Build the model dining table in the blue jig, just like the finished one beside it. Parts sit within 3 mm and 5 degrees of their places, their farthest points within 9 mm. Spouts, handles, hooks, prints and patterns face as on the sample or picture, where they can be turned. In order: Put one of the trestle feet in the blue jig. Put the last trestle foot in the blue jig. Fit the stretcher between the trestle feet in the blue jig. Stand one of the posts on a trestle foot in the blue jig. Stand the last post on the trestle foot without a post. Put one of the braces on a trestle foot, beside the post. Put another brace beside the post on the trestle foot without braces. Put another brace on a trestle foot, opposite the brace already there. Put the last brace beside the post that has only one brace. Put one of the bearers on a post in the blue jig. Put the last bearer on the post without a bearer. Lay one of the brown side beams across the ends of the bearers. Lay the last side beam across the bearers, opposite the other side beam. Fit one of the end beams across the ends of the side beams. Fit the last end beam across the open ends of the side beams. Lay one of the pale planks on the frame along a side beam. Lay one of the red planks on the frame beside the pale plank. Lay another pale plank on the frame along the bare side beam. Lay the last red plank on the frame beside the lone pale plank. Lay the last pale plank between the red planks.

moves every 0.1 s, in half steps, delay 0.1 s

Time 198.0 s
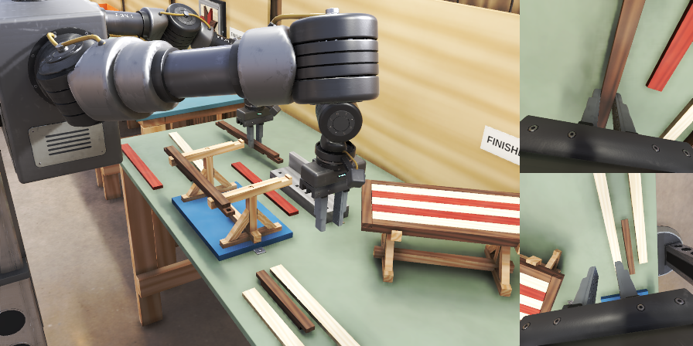C528 R538634445500600500414500450029e527542390 L500671619501600500418501442020e448575598

R481500517 L510444402503504496500
R461502535 L512446392501504496500
R444502550500498500500 L512450392501502496500
R424502569e521488573 L514450391501502496500
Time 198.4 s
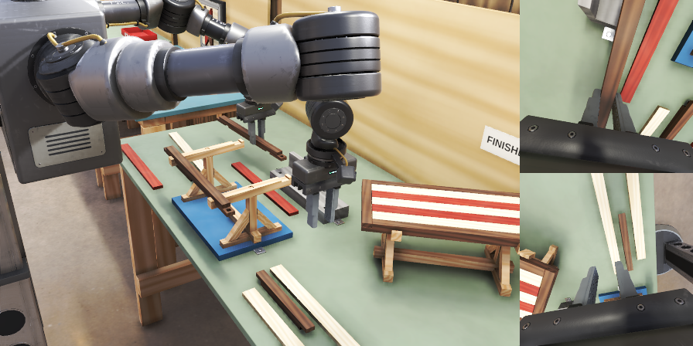C528 R533634449500600500414500450029e528541393 L503660600504600502417505444020e445564603

R412502579e523488592 L512452392503504496500
R407502582e520486608 L512452394503504496500
R407502582e514488619 L512452394503502496500
R407504584502498502500 L512450390503502496500
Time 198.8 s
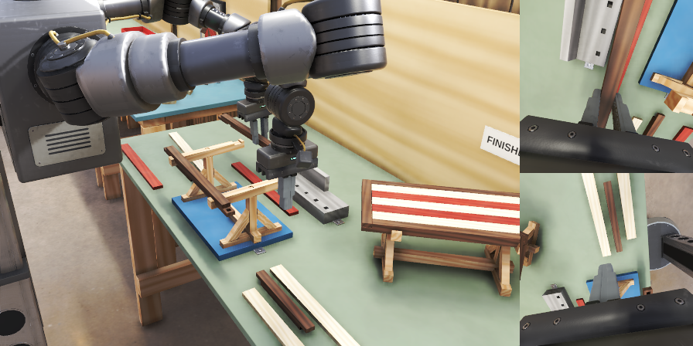C528 R514635467501600500414500449000e533538416 L505649576508600504417509446020e450556597

R407504582 L512450392503504496500
R407502582 L514452391503504494500e535458442
R407502582500498500500 L512456390503502494500e537460434
R407502584 L513466388503502494500e538468426
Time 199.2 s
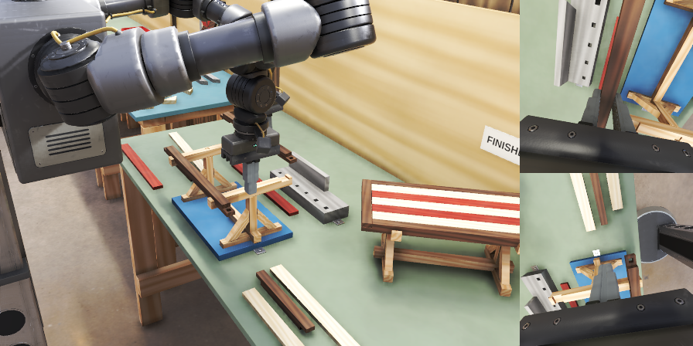C528 R498635481500600500415500448000e533538436 L508641558511599506416512447020e455551589

R407504582 L513478388503504496500e538476418
R415502576 L512490394503504496500e534474415
R427502566 L511498407503502496500e529484420
R441506552 L508502424503502496500
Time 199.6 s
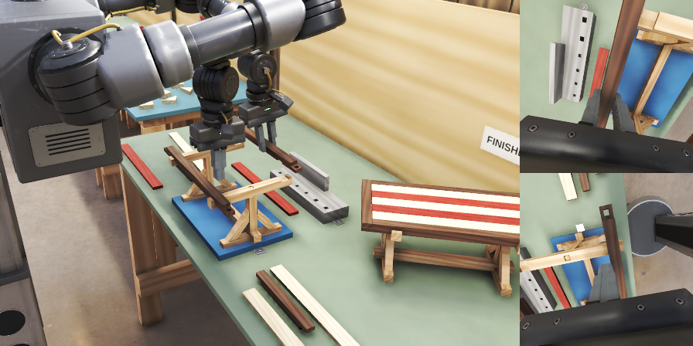C528 R481636497500600500415500447000e525538463 L510637537513599508415516449020e462545573

R456510541500498500500 L507506442
R475516524 L504510466
R490516510 L503512486
R498512502 L501510496
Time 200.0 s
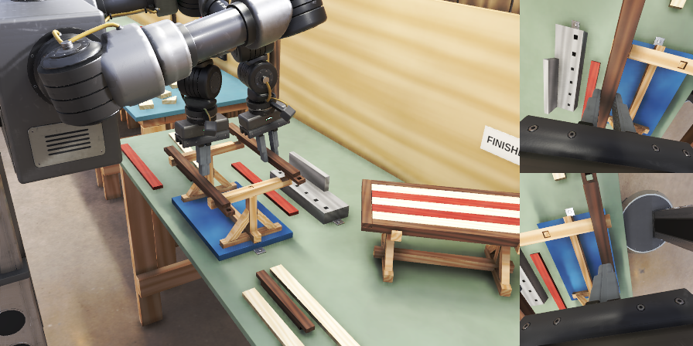C528 R473638504500600500415500447000e519541476 L511639526515599509415517450020e466546563

R500504500
hold
hold
hold
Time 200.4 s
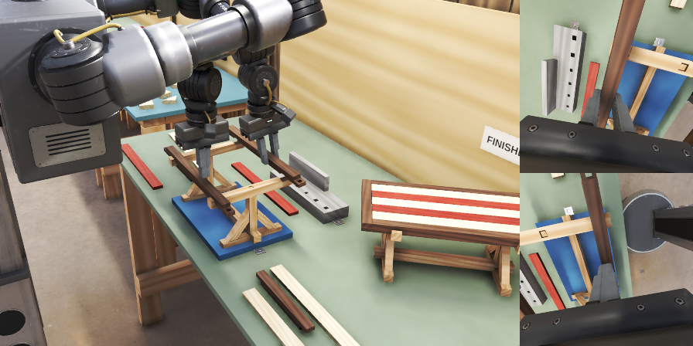C528 R473639504500600500415500447000e519541477 L511640526515599509415517450020e466546563

hold
R500502500 L498504500503500496500
R498504500 L494508499503500493500
R498506500 L494512499
R496506499 L498510500
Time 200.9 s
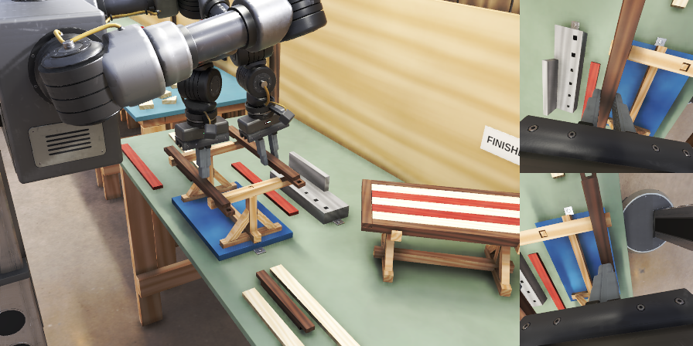C528 R473639504500600500415500447000e519541477 L511641526517598510416519450020e466547563

R498506500 L500510500502500500500
R498506498
L500502498
L500500498
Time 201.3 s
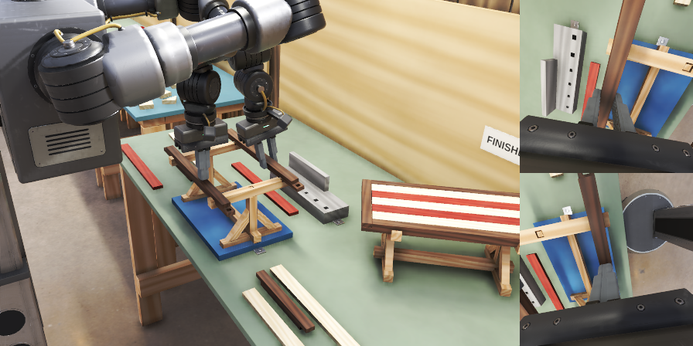C528 R473641504500600500415500447000e519543477 L511642526518598511416521450020e466548563

hold
L498500502
hold
L497500504
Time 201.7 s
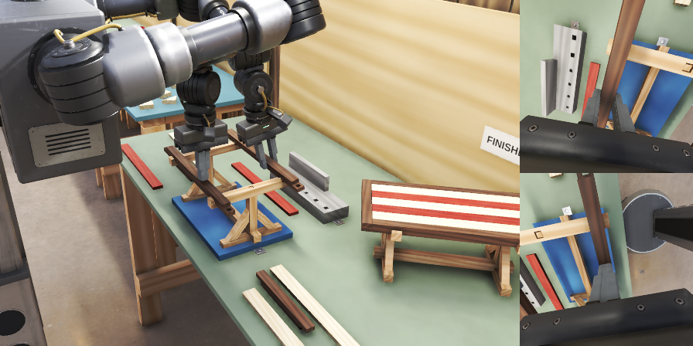C528 R473641504500600500415500447000e519543477 L511642526518598511416521450020e466548563

L500502502
L500504500
L498506498
L496504497
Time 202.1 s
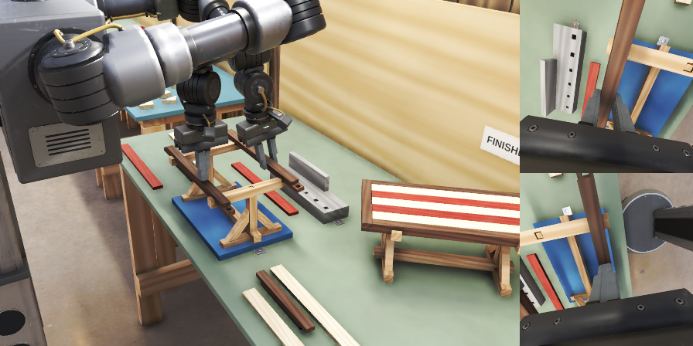C528 R473641504500600500415500447000e519543477 L511643526518598511416521451020e466548562

L496502497
L494502497
L494502497
L494502497e501516506
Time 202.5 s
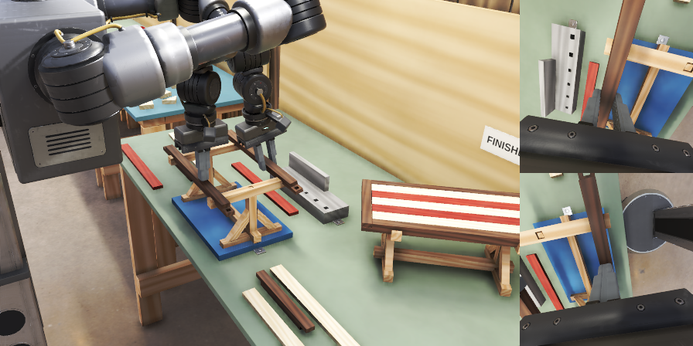C528 R473641504500600500415500447000e519543477 L510644526518598511415521451020e466548562

L496504497498498502500e501518506
L498506498497498504500e499510508
L500508500495498505500
R500500500 L500508500495498507500
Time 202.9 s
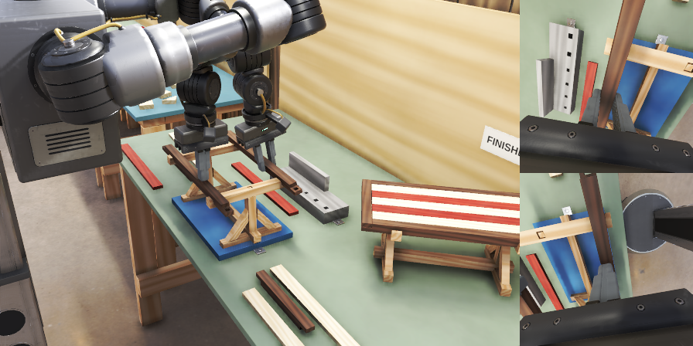C528 R473641504500600500415500447000e519543477 L510644526516598510415519451020e466550563

R500502500 L500508500492498513500
R500504502 L500508500488498518500
R500506500 L500510500486498520500
R500508500 L502510500486498518500
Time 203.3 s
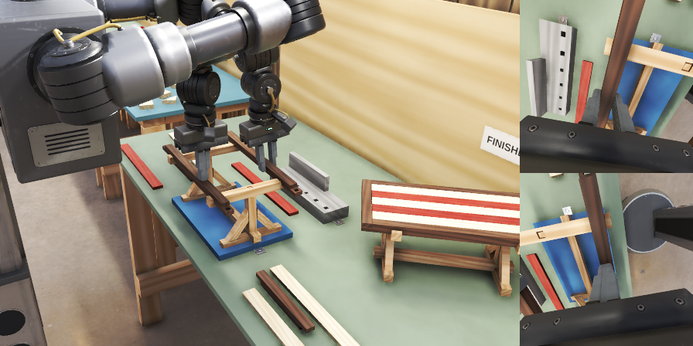C528 R473641504501600500415501447000e519543477 L510645526505600504414507450020e467552562

R502508500500500502500 L502512500490498512500
R502510500 L504512503
L504512503
hold
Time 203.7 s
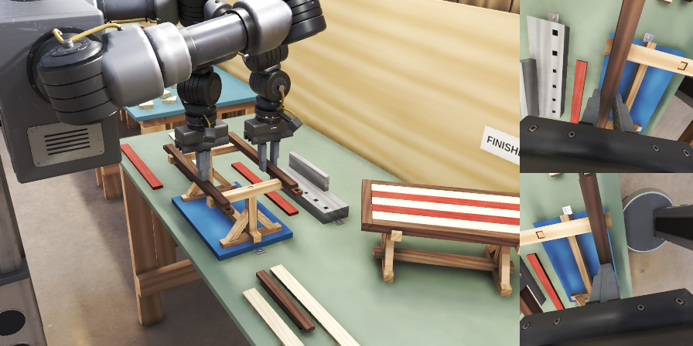C528 R473641504500600501415500447000e519543477 L510645526500600501414500450020e467553562

R500506500 L502508502
R500502500 L502506502
R500500500 L502504502
L502502502
hold
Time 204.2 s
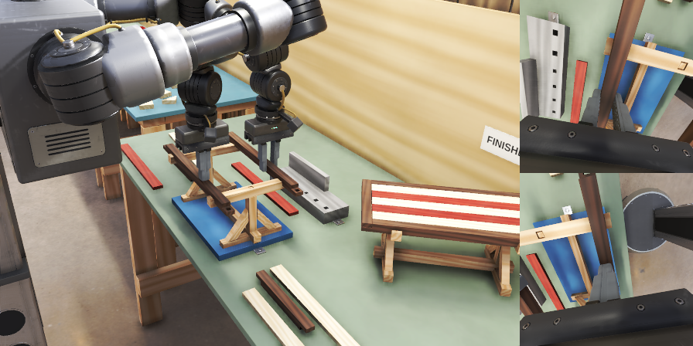C528 R473641504500600500415500447000e519543476 L510645526500600500414500450020e467553562

hold
hold
R500500500 L500500500500498500500
hold
hold
L498502500498496500500
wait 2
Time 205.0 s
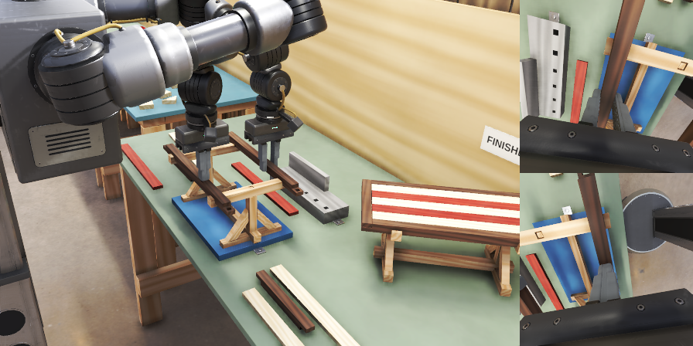C528 R473641504500600500415500447000e519543477 L510645526500600500414500449020e467553562

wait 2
L500504498496498499500
hold
L500504500498500500500
hold
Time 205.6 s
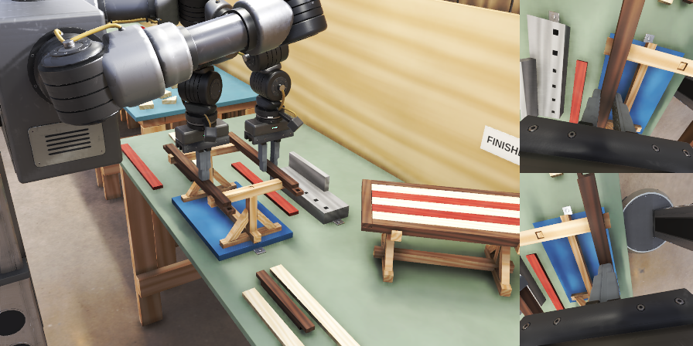C528 R473641504500600500415500447000e519543476 L510645526500600500414500449020e467553562

hold
L500500500500500498500
L500498500503498496500
hold
L498500500502498498500
L498500500502498498500
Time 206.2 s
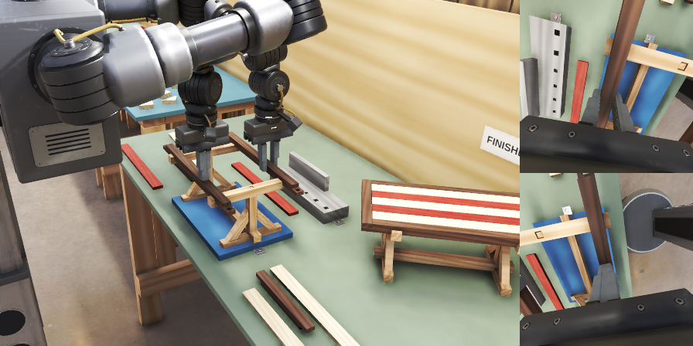C528 R473641504500600500415500447000e519543476 L510645526501600501414501449020e467553563

hold
L500500500500498500500
hold
L498502498498498502500
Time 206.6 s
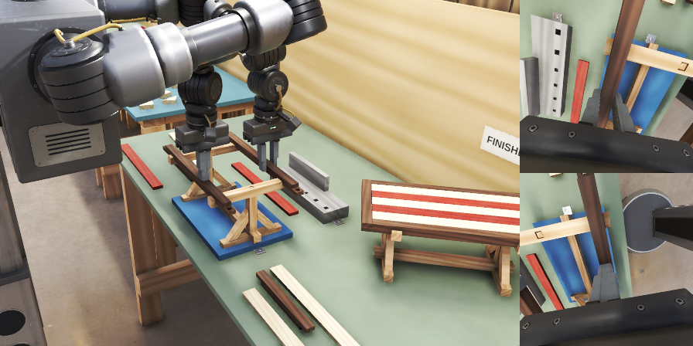C528 R473641504500600500415500447000e519543477 L510645526502600501415502448020e467553563

L498502498496498501500
L500502500496498501500
L500502500496498501500
L500502500496500501500
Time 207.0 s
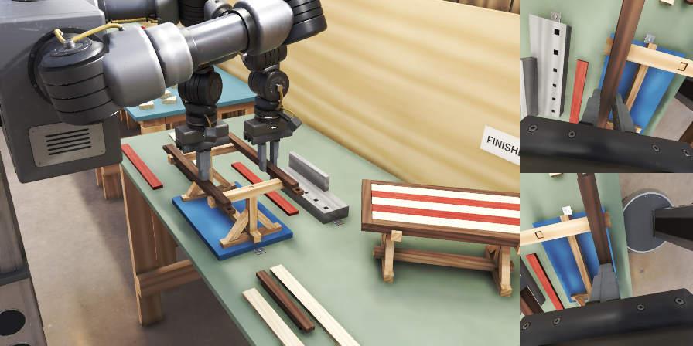C528 R473641504500600500415500447000e519543477 L510645526501600500415501448020e467553563

L502502500
L502502500498500500500
hold
L500502500
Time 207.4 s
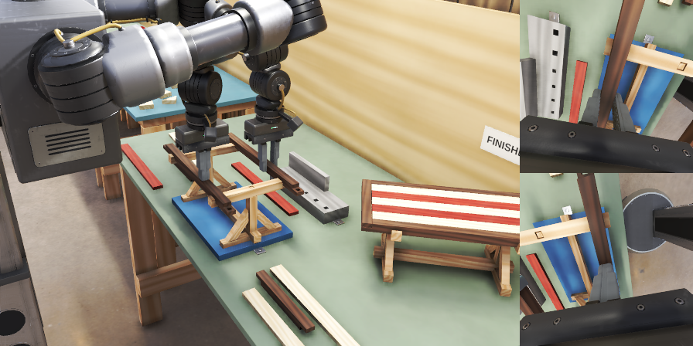C528 R473641504500600500415500447000e519543476 L510645526500600499414500448020e467553563

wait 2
R500504500
R500506500 L500504500
R500508500 L500508500
R500510500 L500512500
R500512500 L500512500496500499500
hold
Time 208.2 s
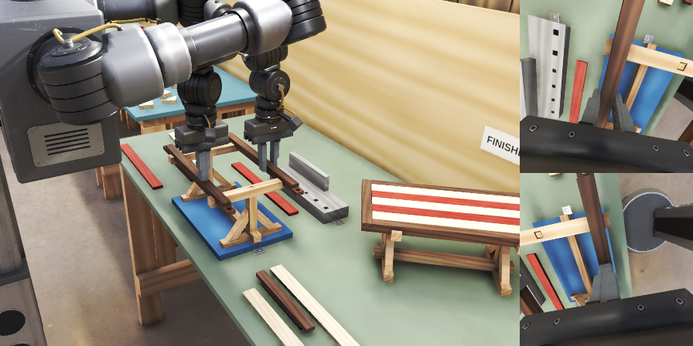C528 R473641504500600500415500447000e519544477 L510645526501600499414500448020e467553563

R502506500 L502508502
R502502500 L502504500500500502500
R502500500 L502502500
hold
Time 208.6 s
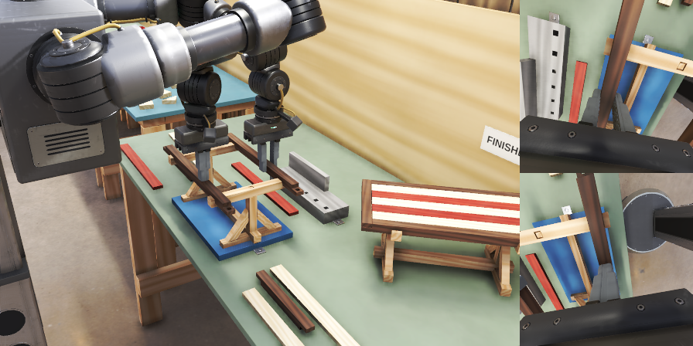C528 R473641504500600500415500447000e519544477 L510645526501600498414500448020e466553564

R500500500 L500500500
hold
hold
L500500500502500500510
L500500500502500500509
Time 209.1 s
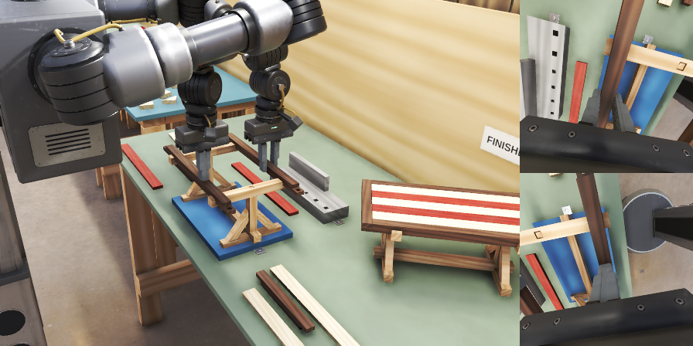C528 R473641504500600500415500447000e519543477 L510645526500600498414499449020e466553564

hold
hold
hold
hold
R500490498 L500490500
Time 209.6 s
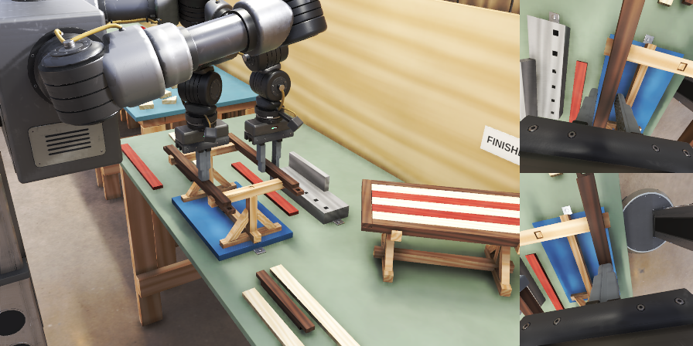C528 R473641504500600500415500447000e519543477 L510645526500600499414500449029e467553563

R503480496e500472492 L500478500
R512472490e504468480 L498464502
R522476480 L493458505498500500505
R540484463 L485462514
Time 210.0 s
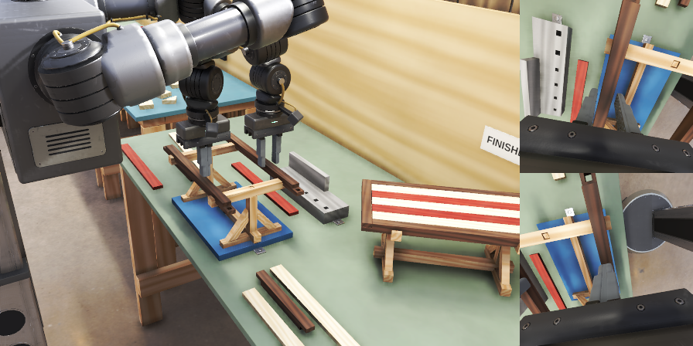C528 R474637503500600500415500447000e519540475 L510641526500600499414500449029e466551564

R559492446 L477474526500500500500
R574498432 L460488541e479472549
R585498424 L442496558e469470565
R586498421 L427500572e457476586
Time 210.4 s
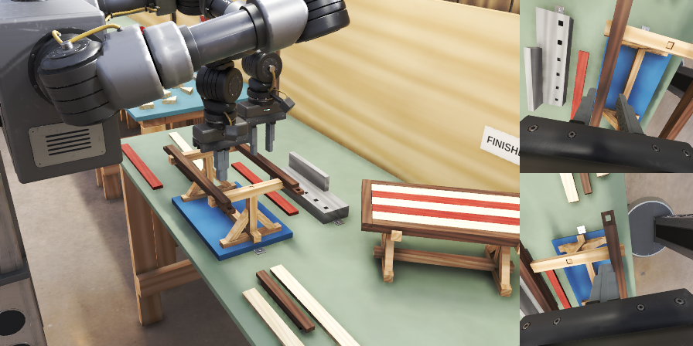C528 R489636490500600500415500447000e529538454 L503636534501600499414500449034e462544574

R586496423 L420502579
R584496422 L417500582500500500500
R588496423e511502368 L417500584
R588498421e502502372 L419504583
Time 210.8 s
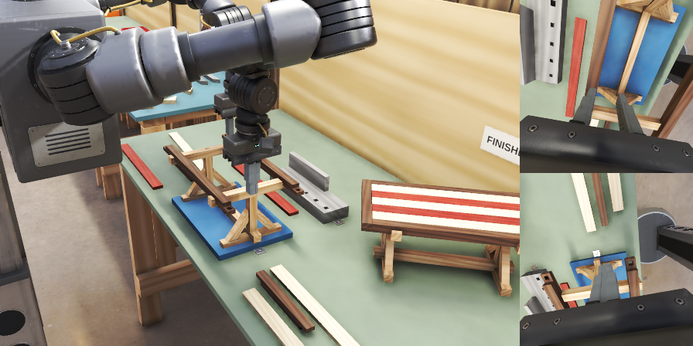C528 R505635475499600500415499447000e533539427 L487636550501600499414500449034e451542593

R588498421e494504379 L420510581502500502500
R586498421e487504386 L422528577
R586496423500500498500 L425546573
R581496428 L432564569
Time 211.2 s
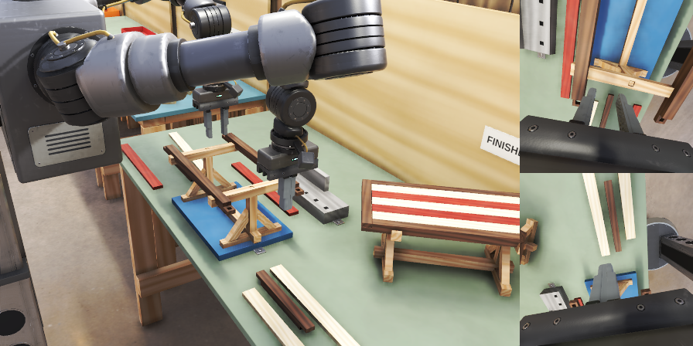C528 R521635461499600500415499447000e532539410 L474640563501600499414500449034e441543605

R573498434 L437570563
R561498446 L440576560
R547498458 L440576560
R532498471 L445572557
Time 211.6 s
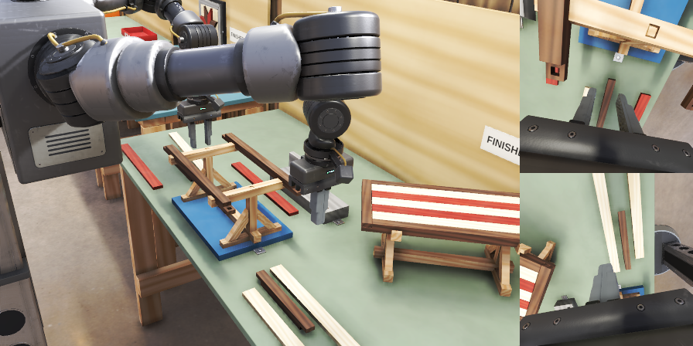C528 R534634448499600501415500447000e528542393 L461654576500600499414500449034e429553616

R519500483 L449564554
R510500492 L459552543502500498500
L467542535
L478528520
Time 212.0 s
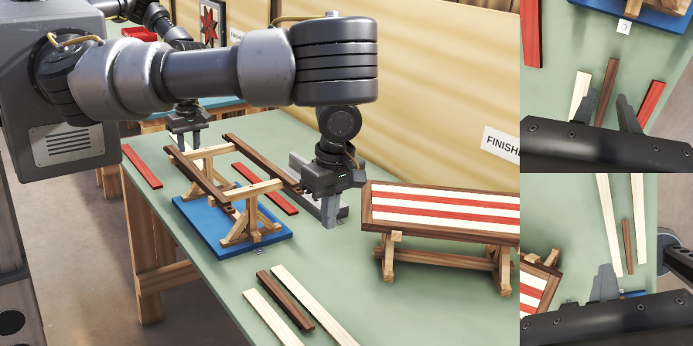C528 R538634445500600500415500447000e527542390 L452666585500600500414500449034e418562623

L488516512
L493508505
hold
hold
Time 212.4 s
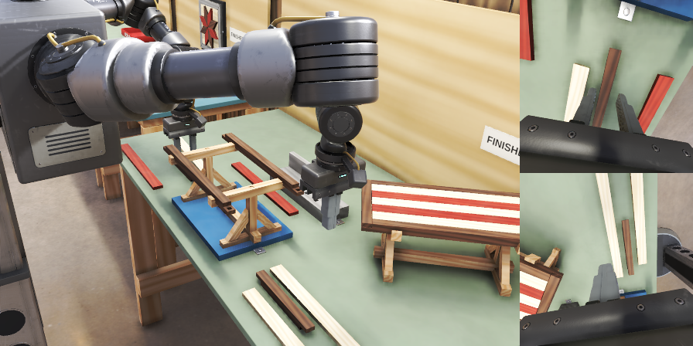C528 R538634445500600500415500447000e527542390 L449669588501600500414501449034e415565624

L500498500
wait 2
L500508502
L499518504
L497532506500498502500
L497540506
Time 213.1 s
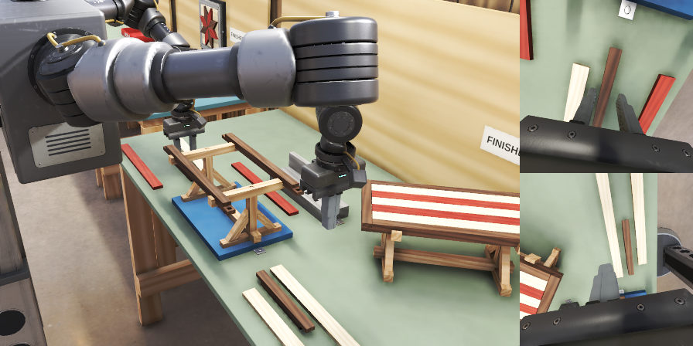C528 R538634445500600500415500447000e527542390 L449670588500600500414501449034e415566624

L497544504
L500540502
L500530500
L500520500
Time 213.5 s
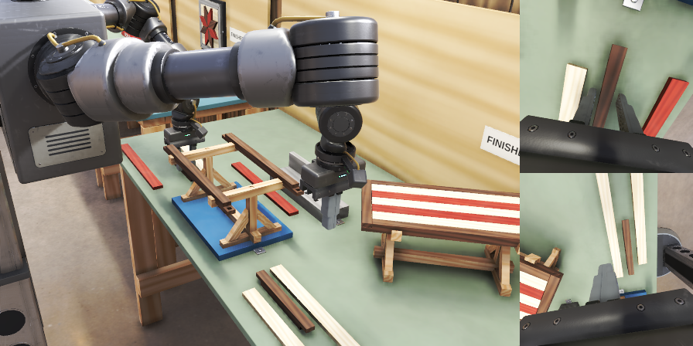C528 R538634445500600500415500447000e527542390 L449678589499600500415500448034e415572624

L500510500
hold
hold
L500498498500500500466
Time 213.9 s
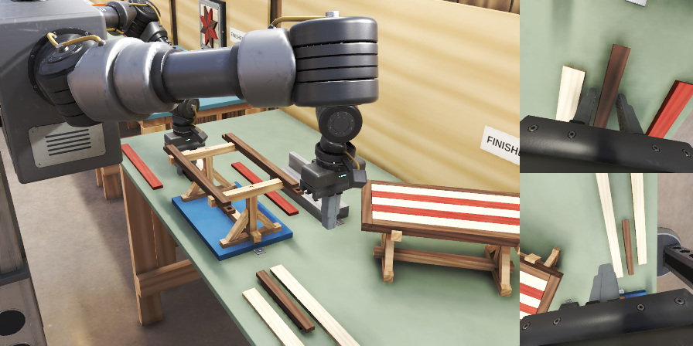C528 R538634445500600500415500447000e527542390 L449681589500600500415500448034e415574623

hold
hold
L500500500
hold
hold
